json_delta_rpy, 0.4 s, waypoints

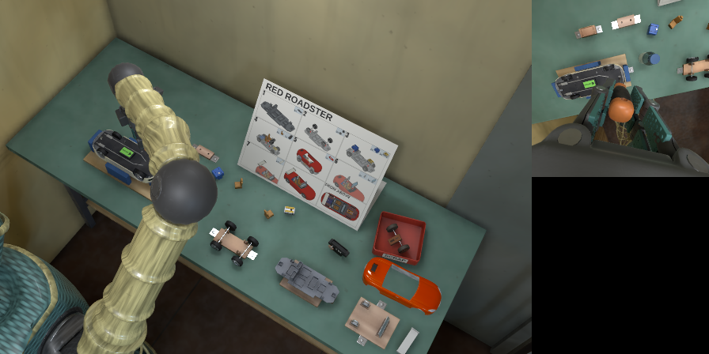R 614 9 1013, 0 -2 -100, -56 -83 2, 28. Camera -39 -687 2355, 45 22 -87, 47 -88 1

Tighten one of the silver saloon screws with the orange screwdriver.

{"arm": {"position": {"x": 0.1, "y": -0.1, "z": 0.8}, "rotation": {"roll": -0.1, "pitch": -0.1, "yaw": 49.7}, "grip": 0.17}}
